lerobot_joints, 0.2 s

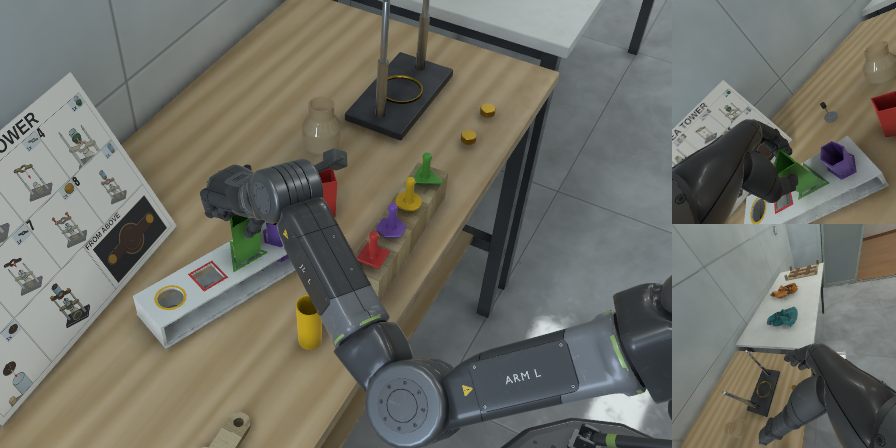R joints 11 134 29 136 -87 80 -9, 382 -303 1201, 76 16 -62, 3 -98 -22, 96, tips 15 -12 123, 21 106 124, 4 106 125, -13 107 122, -28 104 102. L joints 56 25 -39 79 38 -63 13, 661 155 885, 18 -6 -98, -93 32 -19, 27, tips 15 -24 124, 24 -66 125, 5 -67 125, -10 -42 56, -22 -42 51. Torso joints 262. Base. Camera 100 854 1800, 34 -60 -72, -87 -50 1
{"right_j1.pos": 11.0, "right_j2.pos": 134.4, "right_j3.pos": 28.7, "right_j4.pos": 136.2, "right_j5.pos": -86.8, "right_j6.pos": 80.1, "right_j7.pos": -9.1, "right_grip.pos": 100, "right_thumb_x.pos": 14.9, "right_thumb_y.pos": -12.1, "right_thumb_z.pos": 123.1, "right_index_x.pos": 21.1, "right_index_y.pos": 105.7, "right_index_z.pos": 124.2, "right_middle_x.pos": 3.9, "right_middle_y.pos": 106.3, "right_middle_z.pos": 125.3, "right_ring_x.pos": -12.6, "right_ring_y.pos": 106.7, "right_ring_z.pos": 121.6, "right_little_x.pos": -28.2, "right_little_y.pos": 104.4, "right_little_z.pos": 102.2, "left_j1.pos": 56.2, "left_j2.pos": 25.2, "left_j3.pos": -39.3, "left_j4.pos": 79.2, "left_j5.pos": 38.4, "left_j6.pos": -62.7, "left_j7.pos": 12.6, "left_grip.pos": 28, "left_thumb_x.pos": 15.1, "left_thumb_y.pos": -24.1, "left_thumb_z.pos": 124.2, "left_index_x.pos": 23.9, "left_index_y.pos": -65.8, "left_index_z.pos": 125.4, "left_middle_x.pos": 5.5, "left_middle_y.pos": -66.6, "left_middle_z.pos": 125.0, "left_ring_x.pos": -9.8, "left_ring_y.pos": -42.4, "left_ring_z.pos": 56.2, "left_little_x.pos": -22.1, "left_little_y.pos": -42.0, "left_little_z.pos": 50.9, "t1.pos": 261.6, "forward.pos": 0.0, "left.pos": 0.0, "turn_left.pos": 0.0}

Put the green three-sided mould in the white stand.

{"right_j1.pos": 11.0, "right_j2.pos": 134.4, "right_j3.pos": 28.7, "right_j4.pos": 136.2, "right_j5.pos": -86.8, "right_j6.pos": 80.1, "right_j7.pos": -9.1, "right_grip.pos": 100, "right_thumb_x.pos": 14.9, "right_thumb_y.pos": -12.0, "right_thumb_z.pos": 123.1, "right_index_x.pos": 21.1, "right_index_y.pos": 105.6, "right_index_z.pos": 124.3, "right_middle_x.pos": 3.9, "right_middle_y.pos": 106.3, "right_middle_z.pos": 125.3, "right_ring_x.pos": -12.6, "right_ring_y.pos": 106.7, "right_ring_z.pos": 121.6, "right_little_x.pos": -28.2, "right_little_y.pos": 104.3, "right_little_z.pos": 102.2, "left_j1.pos": 54.5, "left_j2.pos": 25.0, "left_j3.pos": -39.5, "left_j4.pos": 78.4, "left_j5.pos": 37.6, "left_j6.pos": -60.4, "left_j7.pos": 12.3, "left_grip.pos": 13, "left_thumb_x.pos": 16.2, "left_thumb_y.pos": -40.8, "left_thumb_z.pos": 120.3, "left_index_x.pos": 22.9, "left_index_y.pos": -58.0, "left_index_z.pos": 123.3, "left_middle_x.pos": 5.8, "left_middle_y.pos": -59.3, "left_middle_z.pos": 122.7, "left_ring_x.pos": -9.9, "left_ring_y.pos": -41.9, "left_ring_z.pos": 56.7, "left_little_x.pos": -21.8, "left_little_y.pos": -42.0, "left_little_z.pos": 50.8, "t1.pos": 261.6, "forward.pos": -0.2, "left.pos": 0.2, "turn_left.pos": 0.0}
